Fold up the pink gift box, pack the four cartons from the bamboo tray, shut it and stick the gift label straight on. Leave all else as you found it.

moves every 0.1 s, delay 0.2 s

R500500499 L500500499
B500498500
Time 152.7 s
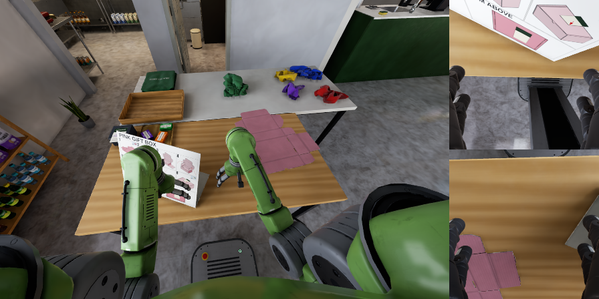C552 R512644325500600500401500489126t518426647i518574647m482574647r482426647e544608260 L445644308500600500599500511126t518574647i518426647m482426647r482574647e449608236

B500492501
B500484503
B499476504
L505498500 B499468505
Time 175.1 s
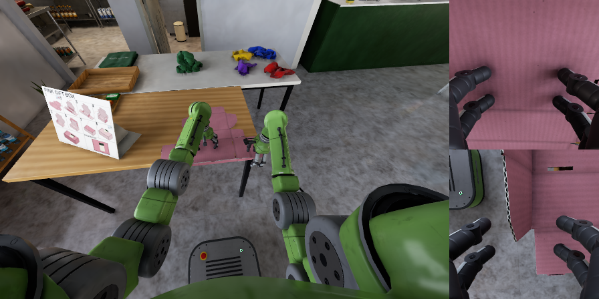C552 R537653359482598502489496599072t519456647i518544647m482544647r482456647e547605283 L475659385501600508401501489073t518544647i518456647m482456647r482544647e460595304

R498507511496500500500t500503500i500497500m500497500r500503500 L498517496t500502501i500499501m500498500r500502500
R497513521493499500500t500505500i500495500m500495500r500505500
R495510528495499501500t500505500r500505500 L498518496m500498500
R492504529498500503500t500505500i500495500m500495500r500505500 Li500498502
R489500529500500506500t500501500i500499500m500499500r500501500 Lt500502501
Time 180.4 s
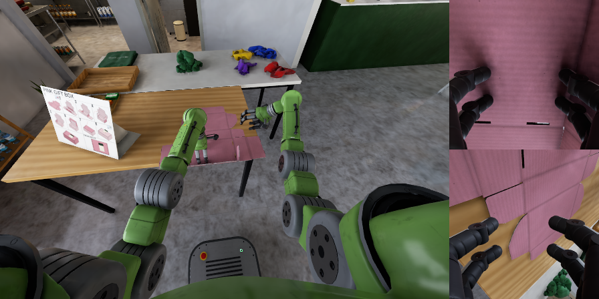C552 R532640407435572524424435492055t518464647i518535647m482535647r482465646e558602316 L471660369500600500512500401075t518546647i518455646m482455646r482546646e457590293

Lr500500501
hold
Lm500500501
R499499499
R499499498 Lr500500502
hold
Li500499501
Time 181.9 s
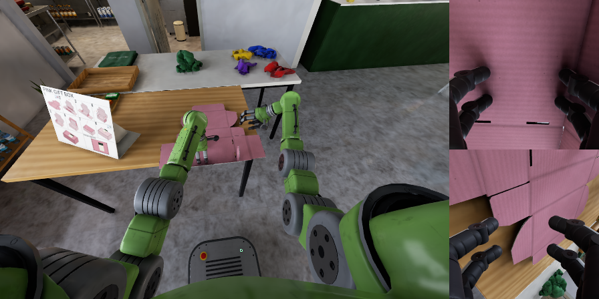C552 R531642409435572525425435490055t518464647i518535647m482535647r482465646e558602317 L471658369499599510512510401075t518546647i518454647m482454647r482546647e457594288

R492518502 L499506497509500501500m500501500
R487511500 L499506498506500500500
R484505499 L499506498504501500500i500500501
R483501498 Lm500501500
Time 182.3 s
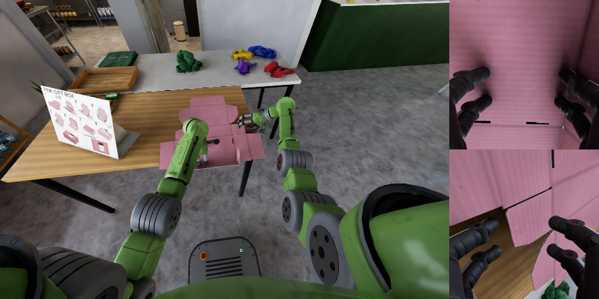C552 R529650410435572525425435490055t518464647i518535647m482535647r482465646e557603318 L471658368497597524512524404075t518546647i518454646m482453646r482546647e456598279

R484500498
R487499498
R491500499499500500500 L499507500497500499500
R494499501497500500500 L499508501491500498500
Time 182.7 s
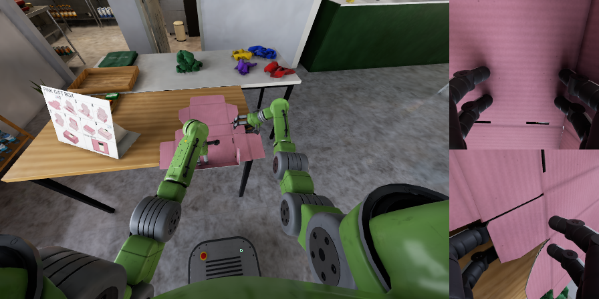C552 R522650409435572525425435490055t518464647i518535647m482535647r482465646e554605317 L471658368497597526511526404076t518546647i518454647m482454646r482546647e456599277

R497499503495500500500 L499509503487500498500
R499499503495500500500 L499509503486500498500r500501500
R499498502495500500500t500501499 L499510501488500498500
R499497502494500501500 L499512500491500498500i500499500
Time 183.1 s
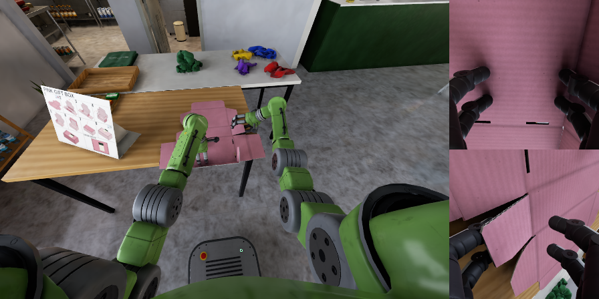C552 R520650410435573521425435493055t518464647i518535647m482535647r482465646e553603319 L471658369498599512512512401075t518546647i518454647m482454646r482546647e457596284

R494494501494500500500 L499512498495500499500r500500501
R486488499495500500500 Le499520504
R479484498497500500500t500501500 Lr500499502e500522500
R476484497 Li500498501
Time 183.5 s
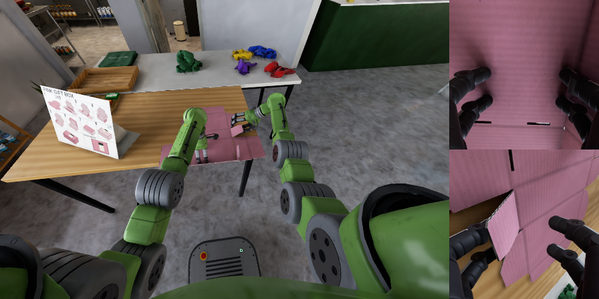C552 R519649410434574515425434498055t518464646i518535647m482535647r482464647e553597324 L471659370500600501512501401075t518546647i518455646m482454646r482547646e457591293

R474487496 Lr500499502e499522500
R473492496 Le499523499
R473497496 Li500498501r500499502e499523499
R472502496t500502501 Le499523499
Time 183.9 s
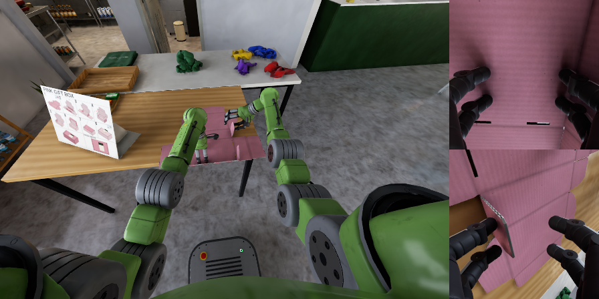C552 R509643410434574514425434500056t518463646i518535647m482535647r482464647e549595324 L471659370500600501512501401075t518546647i518455646m482454646r482547646e458591294

R474509496t500503501 Lr500499502e499523499
R476514497 Li500498500e499523499
R480517497t500502500 Li500497500e499522499
R484517498 Le499522499
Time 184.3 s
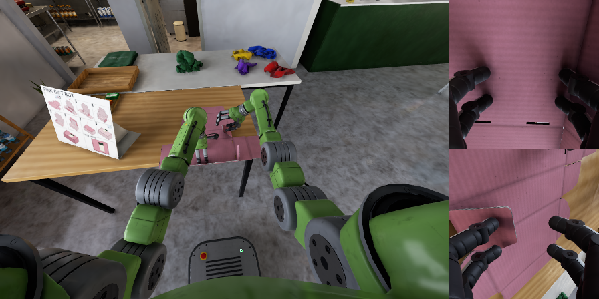C552 R498645408434574514425434499054t518465647i518535647m482535647r482464647e543597323 L471659370500600500512500401075t518546647i518454647m482454646r482546646e458591294

R494509499 Le499523499
R507493501t500499499 L499511497500500499500r500499502
R522483503
R535480504t500498500
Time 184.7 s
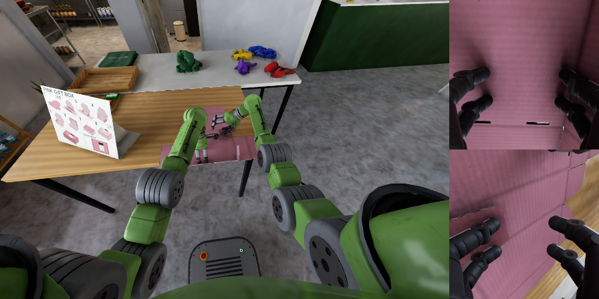C552 R493649408434574514425434499053t518467647i518535647m482535647r482464647e541599322 L471659370500600500512500401076t518546647i518454646m482454646r482546646e458591294

R543480504501500500500
R546480502504500500500 Le500523498
R546486494505501502500 Li500497501e500523498
R545497483503503506500e513506491 Lm500500501e500524497
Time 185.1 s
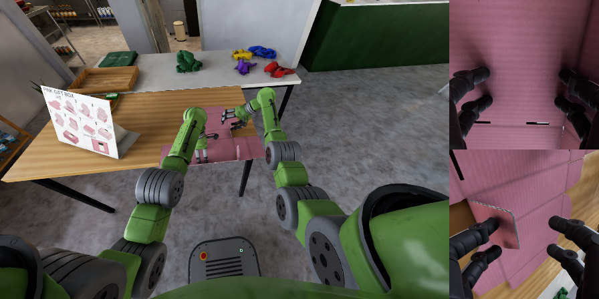C552 R509641409434574515425433499055t518465647i518535647m482535647r482464647e547596323 L471659370500600500512500401076t518546647i518454646m482454646r482546647e458591294

R543507474501505510500
R540512469500506512500 Lr500499501
R539514468500506512500
R538515468499506513500
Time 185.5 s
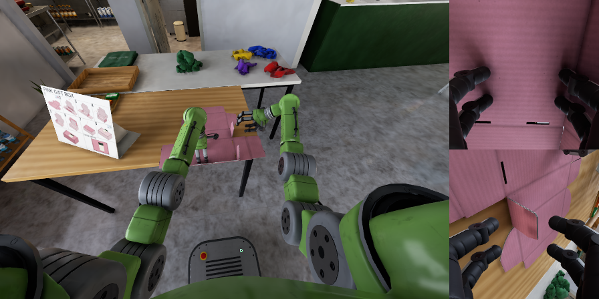C552 R528640401428566523432426500055t518465647i518535647m482535647r482464647e557601314 L471659370500600500512500401075t518546647i518454647m482454647r482546647e457595294

R538516467499506512500
R537514467499505510500
R535512465499503507500
R534511463
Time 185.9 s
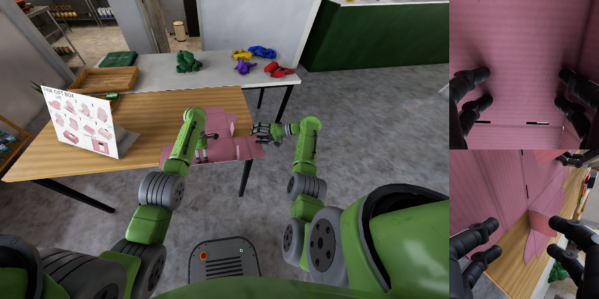C552 R544646387420552530447416505055t518465647i518535647m482535647r482464647e564610299 L471659370500600500512500401076t518546647i518454647m482454647r482546647e457595294

R531511464500500501500
R528509467
R523507472
R517505478
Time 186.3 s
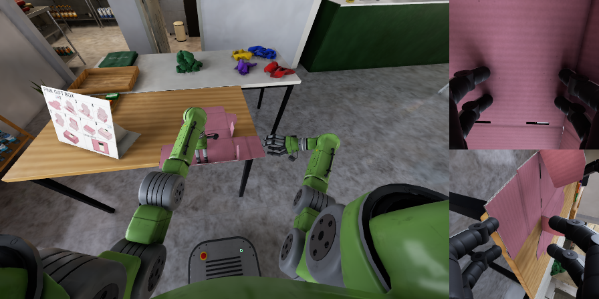C552 R559650372419548532451413507055t518465647i518535647m482535647r482464647e568614288 L471659370500600500512500401076t518546647i518454647m482454647r482546647e457595294

R510504487 Lm500500499
R504502494 Li500496500
hold
hold
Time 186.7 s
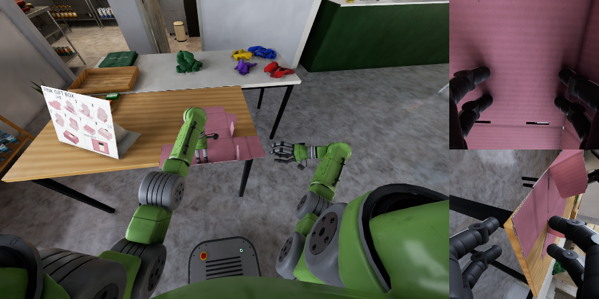C552 R565652364418549532451413507055t518465647i518535647m482535647r482464647e569615284 L471659370500600500512500401076t518546647i518454647m482454647r482546647e457595294

L499511498500500500500m500500501
Re501515501
Re501515501 L499511497r500499501
hold
hold
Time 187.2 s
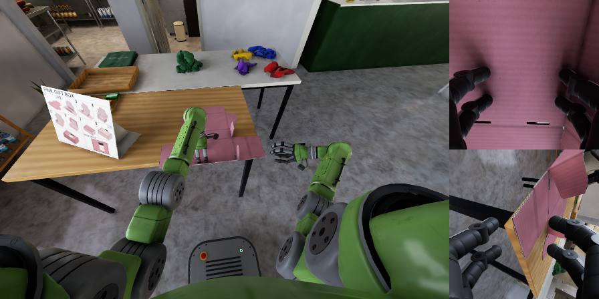C552 R566652363418549531451413507055t518465647i518535647m482535647r482464647e569615284 L471659370500600500512500401075t518546647i518455646m482454647r482547647e457595295

R499515501 L499513497
R500530503 L499514497
R501538504e502505503 Le499511498
R501540504
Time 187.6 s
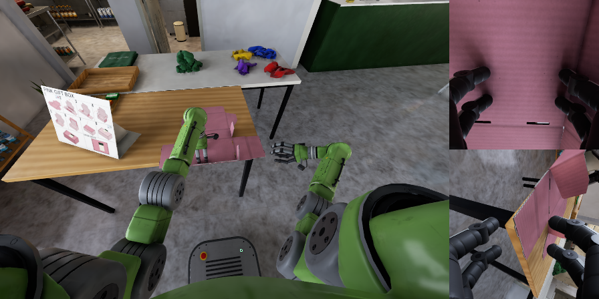C552 R566654364418549531451413507055t518465647i518535647m482535647r482464647e570616284 L471659370500600500512500401075t518546647i518454646m482454647r482546646e457595295

R499540503 L499514497i500495500
R495536503
R486526501e494514498 Le499506497
R480512498 Lr500498502
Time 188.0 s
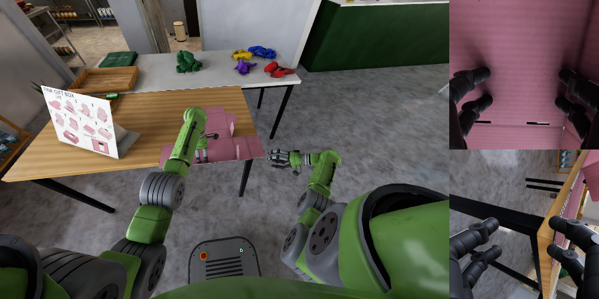C552 R566671365418548531451413506055t518465647i518535647m482535647r482464647e572619288 L471659370500600501512501401075t518546647i518455646m482454647r482547646e457596295

R481490497500501498500
R486470499500500495500
R488460499501499493500 Li500496501
R488457499501499492500 Lr500497502
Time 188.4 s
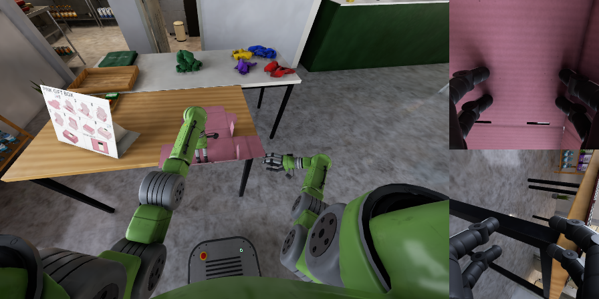C552 R560675365419549532450414507055t518465647i518535647m482535647r482464647e568623285 L471658370499600500512500401076t518546647i518453646m482454647r482547646e457595295

R485457500501498491500
R483459501502496489500
R481464503503494487500
R479468505503492485500m500502500 Li500497501
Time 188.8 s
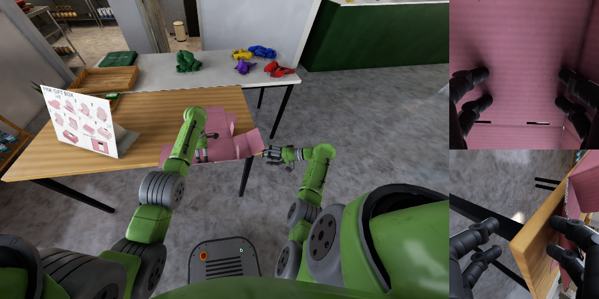C552 R555658365425559531440420505055t518465647i518535647m482535647r482464647e562619279 L471658370500600500512500401077t518546647i518453647m482454647r482546646e457595295

R476472507503492484500
R474474507502493484500 Li500498501
R471477505500494484500 Lm500500499
R467479505500495484500
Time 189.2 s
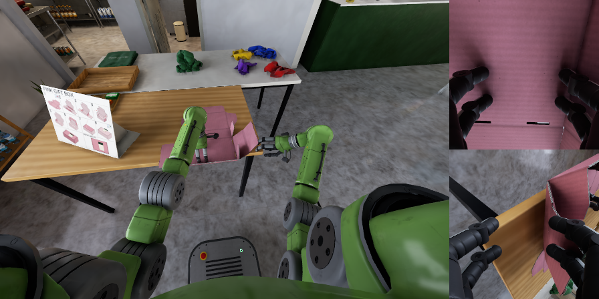C552 R547644366437573527424436495055t518465647i518535647m482535647r482464647e557614280 L471658370500600500512501401077t518546647i518453647m482454647r482546646e457595295

R463482504500497483500 Li500498500
R461486503500499483500
R459491501501500485500 Li500499500m500500501r500497502
R460497499501500487500m500499500
